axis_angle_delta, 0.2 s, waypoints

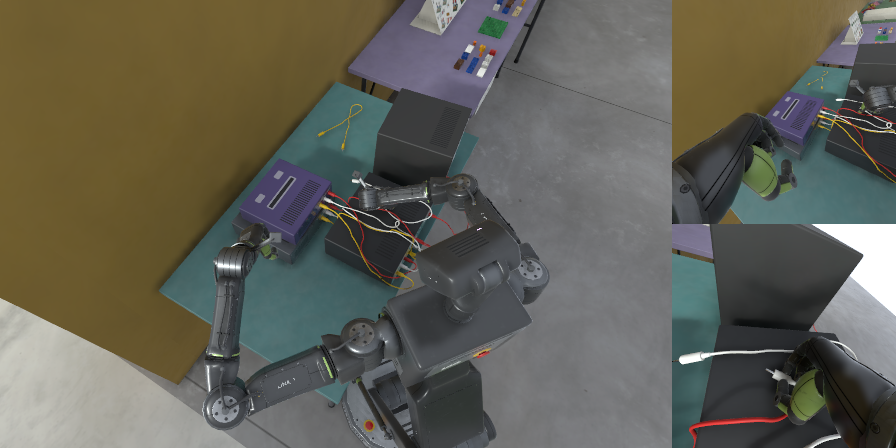R 579 -99 116, 27 4 -96, 15 -99 0, 0, tips 18 35 106, 19 56 108, 7 44 66, -10 40 59, -21 40 53. L 381 337 418, -1 -42 -91, -100 1 0, 11, tips 18 -29 106, 17 -65 107, 6 -43 74, -10 -40 66, -21 -39 60. Base. Camera -155 361 1391, 48 -18 -86, -36 -93 0

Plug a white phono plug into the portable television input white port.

right position: 0.0 0.0 -0.1; rotation: 0.36 0.07 -0.93 0.1; gripper: 0.1; thumb: 0.2 1.6 -1.0; index: 0.4 -1.7 -1.1; middle: 0.0 0.1 -0.2; ring: 0.0 0.1 -0.2; little: 0.0 0.1 -0.2
left position: 0.0 0.0 0.0; rotation: 0.90 0.07 0.42 0.2; gripper: 1.1; thumb: 0.0 0.0 0.0; index: 0.0 0.0 0.0; middle: 0.0 0.0 0.0; ring: 0.0 0.0 -0.1; little: 0.0 0.0 0.0
base: 0.0 0.0 0.0
